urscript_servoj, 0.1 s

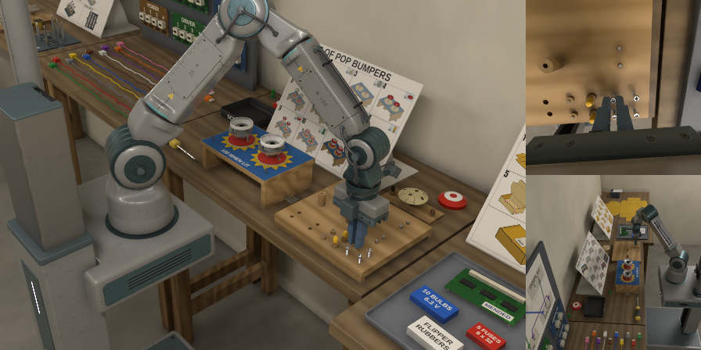R joints 21 36 -41 109 32 47 -79, 351 -384 26, 0 0 -100, -1 -100 0, 8. Torso joints 511. Base. Camera -474 -1009 821, 56 63 -53, 75 -66 1
servoj([0.3685, 0.6281, -0.7235, 1.8942, 0.5502, 0.8285, -1.3749])
rq_move(237)
set_torso([0.511])
set_base([0.000, 0.000, 0.0000])

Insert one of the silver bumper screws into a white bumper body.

servoj([0.3638, 0.6194, -0.7296, 1.8918, 0.5412, 0.8380, -1.3686])
rq_move(255)
set_base([0.000, 0.000, 0.0002])
